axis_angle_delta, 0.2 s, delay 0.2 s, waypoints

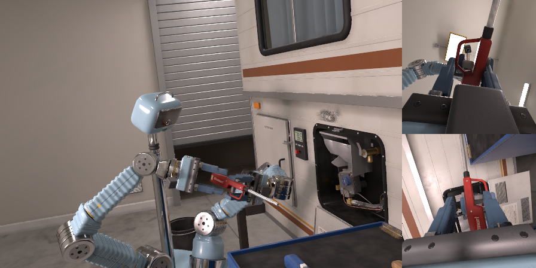R 426 -250 1016, 84 43 -32, -26 -20 -95, 48. L 442 -219 990, -28 -93 26, 24 19 95, 47. Camera 1019 -1194 1320, -56 82 -14, 83 55 -11

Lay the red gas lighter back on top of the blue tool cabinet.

right position: -4.4 1.6 0.0; rotation: -0.25 -0.21 -0.94 16.0
left position: 0.0 0.0 0.0; rotation: 0.07 0.96 0.27 0.9; gripper: 3.7
